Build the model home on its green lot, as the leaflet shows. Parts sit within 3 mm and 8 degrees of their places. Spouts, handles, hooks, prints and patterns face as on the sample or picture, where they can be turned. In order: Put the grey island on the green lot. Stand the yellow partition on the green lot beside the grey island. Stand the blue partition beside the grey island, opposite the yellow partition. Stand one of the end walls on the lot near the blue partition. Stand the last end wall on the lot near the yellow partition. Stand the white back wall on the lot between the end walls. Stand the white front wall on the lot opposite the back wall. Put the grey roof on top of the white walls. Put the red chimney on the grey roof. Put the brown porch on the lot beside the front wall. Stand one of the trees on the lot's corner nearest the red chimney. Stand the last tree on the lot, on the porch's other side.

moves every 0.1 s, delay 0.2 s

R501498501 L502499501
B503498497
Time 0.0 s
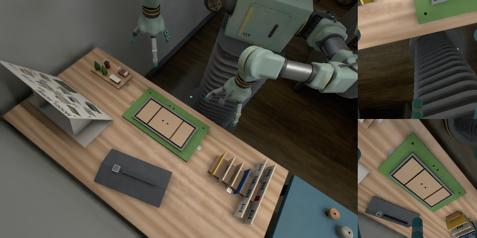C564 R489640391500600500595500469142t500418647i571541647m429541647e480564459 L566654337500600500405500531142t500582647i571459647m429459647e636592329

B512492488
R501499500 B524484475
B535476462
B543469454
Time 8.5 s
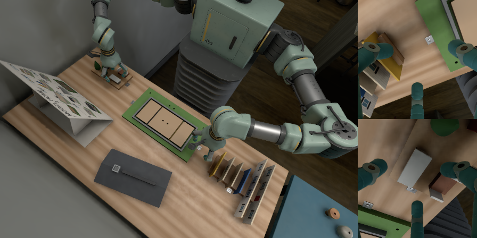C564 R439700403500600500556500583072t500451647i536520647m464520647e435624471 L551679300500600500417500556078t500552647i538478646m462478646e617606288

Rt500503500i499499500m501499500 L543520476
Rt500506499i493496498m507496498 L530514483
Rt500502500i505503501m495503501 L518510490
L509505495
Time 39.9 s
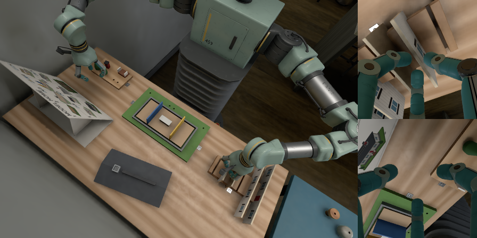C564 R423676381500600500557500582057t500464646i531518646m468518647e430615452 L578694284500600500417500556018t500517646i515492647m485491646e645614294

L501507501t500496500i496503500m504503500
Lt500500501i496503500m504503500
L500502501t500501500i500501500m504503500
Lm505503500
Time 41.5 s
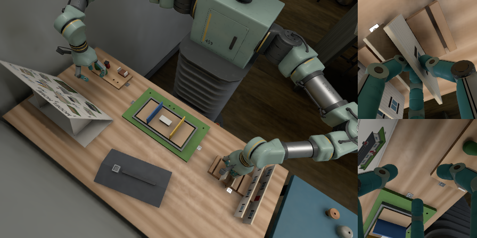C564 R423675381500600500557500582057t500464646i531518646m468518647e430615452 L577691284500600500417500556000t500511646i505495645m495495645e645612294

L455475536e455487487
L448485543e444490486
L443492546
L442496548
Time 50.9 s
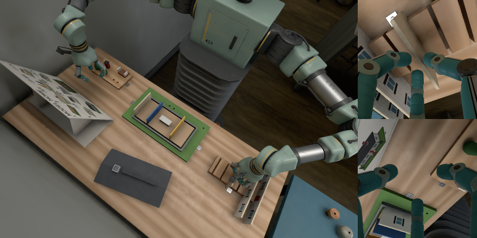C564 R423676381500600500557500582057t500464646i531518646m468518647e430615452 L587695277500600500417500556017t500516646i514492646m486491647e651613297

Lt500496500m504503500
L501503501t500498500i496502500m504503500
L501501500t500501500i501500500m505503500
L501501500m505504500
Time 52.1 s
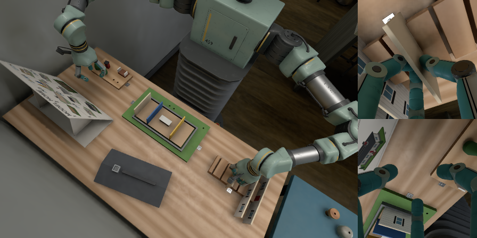C564 R423676381500600500557500582057t500464646i531518646m468518647e430615452 L587699277500600500417500556000t500511645i506496644m496496645e650615297

L497475505
L489481511
L481487518e484492493
L470493527
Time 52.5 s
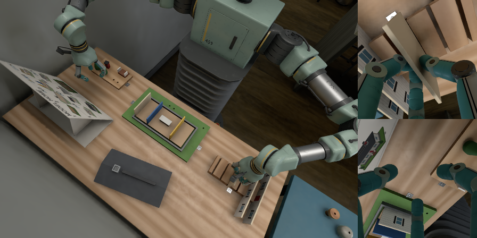C564 R423675381500600500557500582057t500464646i531518646m468518647e430615452 L587692278500600500417500556000t500511645i506495644m496496645e652612297

L461496536
L453498543
L448499547
L446499549
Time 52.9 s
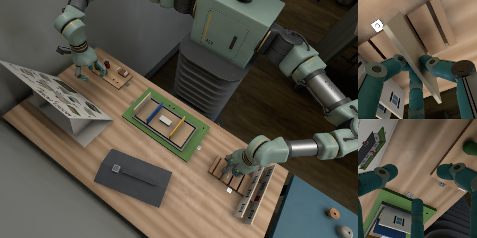C564 R423675381500600500557500582057t500464646i531518646m468518647e430615452 L578690286500600500417500556000t500511645i506495644m496496645e646610295

L446499549
L446500550
L446500549
L448501548
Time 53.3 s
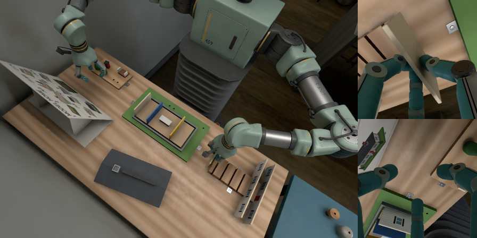C564 R423676381500600500557500582057t500464646i531518646m468518647e430615452 L561690300500600500417500556000t500511645i506495644m496496645e630611290

L451502545
L458502539
L467502532
L478501521500500500500
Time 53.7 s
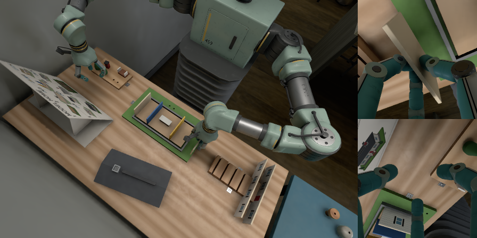C564 R423676381500600500557500582057t500464646i531518646m468518647e430615452 L545691314500600500417500556000t500511645i506495644m496496645e610613288

L488500513
L495500506
hold
hold
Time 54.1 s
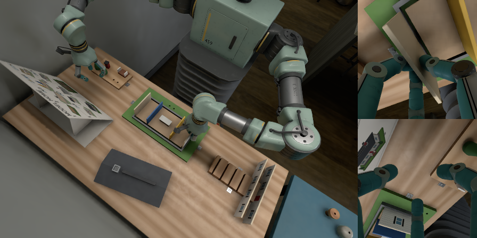C564 R423676381500600500557500582057t500464646i531518646m468518647e430615452 L537691321501600500417501556000t500511645i506495644m496496645e598615289

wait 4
L502499500
hold
hold
L502501501
L502504502500499500500
L502506502
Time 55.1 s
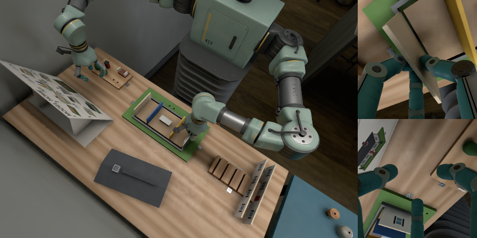C564 R423676381500600500557500582057t500464646i531518646m468518647e430615452 L537692321500600500417501556000t500511645i506495644m496496645e597616289

L502507502
L502507501
L502506501
L502507500
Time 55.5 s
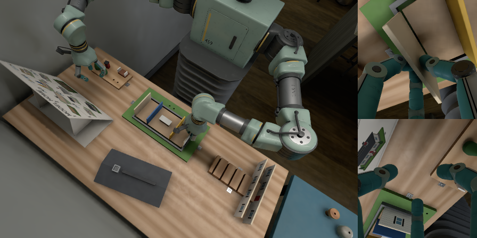C564 R423676381500600500557500582057t500464646i531518646m468518647e430615452 L537694321501600500417501556000t500511645i506495644m496496645e597617289

L501507500
L501509500
L501510500
L502510500
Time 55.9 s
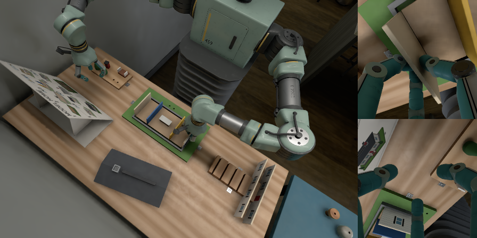C564 R423676381500600500557500582057t500464646i531518646m468518647e430615452 L537696321500600500417501556000t500511645i506495644m496496645e597618289

L502510500
L502508501
L502507501
Lt500471479
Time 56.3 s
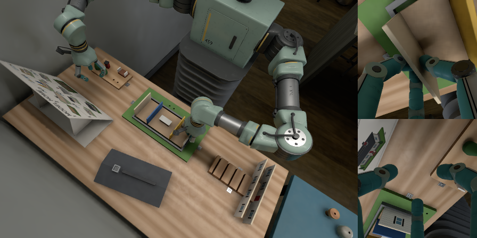C564 R423676381500600500557500582057t500464646i531518646m468518647e430615452 L537699321500600500417500556000t500510645i506495644m496496645e596620289

L502506500500500500500
Lm532521465
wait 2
L502504500t500484491i482511487m519512485
L502503500t500500501i499500500m501500500
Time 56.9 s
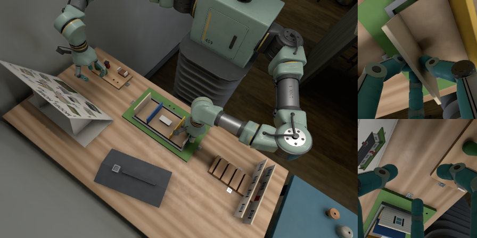C564 R423676381500600500557500582057t500464646i531518646m468518647e430615451 L537699322500600499417500556000t500510645i506495644m496495645e596621289

L502502500t500502500i501499500m499499500
L503500500t500503500i502499500m498499500
L502493501t500503499i502499499m498499499
L502486501t500504500i504499500m493497500
L502477501t500505500i505498501m492497500
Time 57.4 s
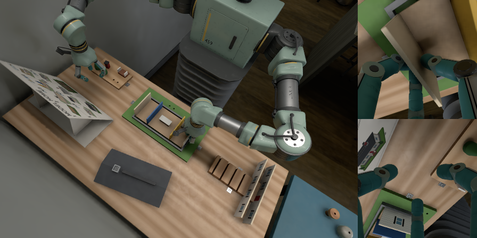C564 R423676381501600500557500582057t500464646i531518646m468518647e430615451 L537700321500600500417500556006t500514646i508493645m494493646e596621289

L502470500t500504501i505498502m493498501
L505469497t500501501i504499502m495499501
L510473492
L521482484
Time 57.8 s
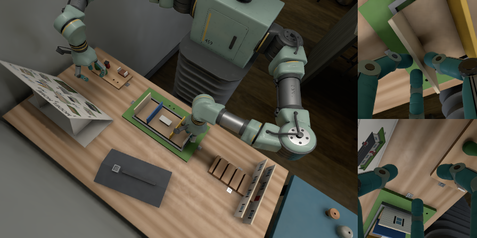C564 R423676381500600500557500582057t500464646i531518646m468518647e430615452 L537693321500600500417500556018t500519646i513491646m487491646e597618289

L531490475i501500500
L543496465
L552498458
L558499454
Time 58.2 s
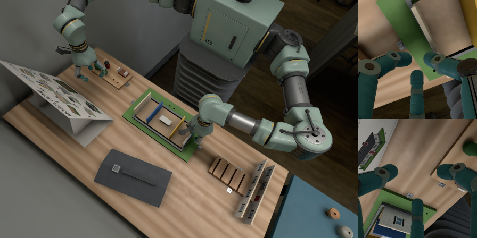C564 R423676381500600500557500582057t500464646i531518646m468518647e430615452 L543688316500600500417500555019t500518647i515492646m485491646e603613288

L560499452
L561499451
L561499451500501500500
L561499451
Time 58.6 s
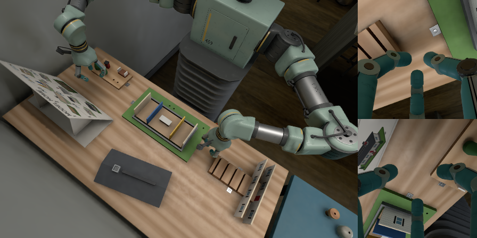C564 R423675381500600500557500582057t500464646i531518646m468518647e430615452 L560688303500600500417500556019t500518647i515491646m485491646e624611289

L561500451
L560501451e549497520
L560501451e541497519
L559503452
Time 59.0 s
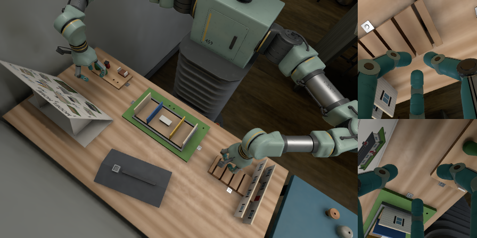C564 R423676381500600500557500582057t500464646i531518646m468518647e430615452 L578688287500600500417500556019t500518647i515491646m485491646e644610294

L557503454
L550504460
L540504468
L528503478
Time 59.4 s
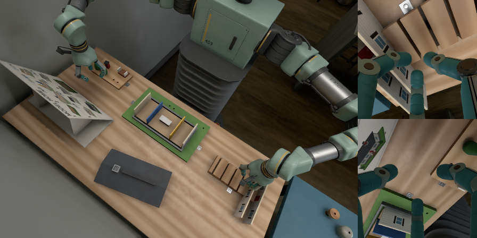C564 R423675381500600500557500582057t500464646i531518646m468518647e430615452 L596689273500600500417500556019t500518647i515491646m485491646e657610300

L516502488
L508500495
hold
L502499500500500500500
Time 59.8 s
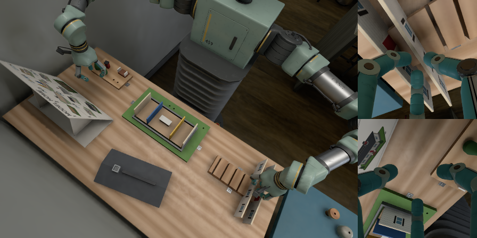C564 R423675381500600500557500582057t500464646i531518646m468518647e430615452 L605691265500600500417500556019t500518647i515491646m485491646e661611303

hold
hold
hold
hold
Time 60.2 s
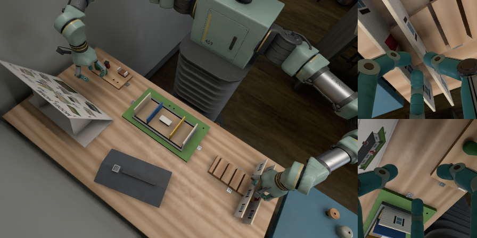C564 R423675381500600500557500582057t500464646i531518646m468518647e430615451 L605691265500600500417500556019t500518647i515491646m485491646e661611303

hold
L499498502
hold
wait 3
L500503501
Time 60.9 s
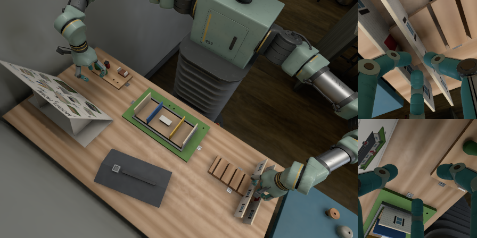C564 R423675381500600500557500582057t500464646i531518646m468518647e430615452 L605691265500600500417500556019t500518647i515491646m485491646e661611303

L499507501
L499516501
L500522501t500496500i497502500m503502500
L500523501t500495500i496502500m504503500
L501519501t500495500
